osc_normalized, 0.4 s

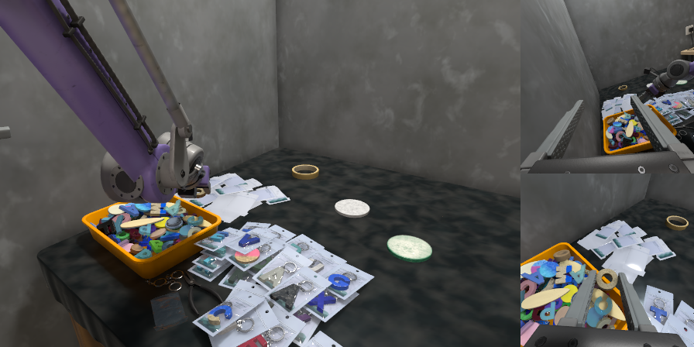R 547 -302 117, 80 -1 -61, -8 -99 -9, 37. L 428 13 323, 66 -75 -8, -75 -63 -21, 80. Camera -191 -403 451, 92 -6 -38, -8 -100 -4

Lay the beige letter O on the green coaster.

[-0.172, -0.559, 0.025, -0.027, 0.036, -0.161, 0.20, 0.000, 0.000, 0.000, 0.000, 0.000, 0.000, -1.00]
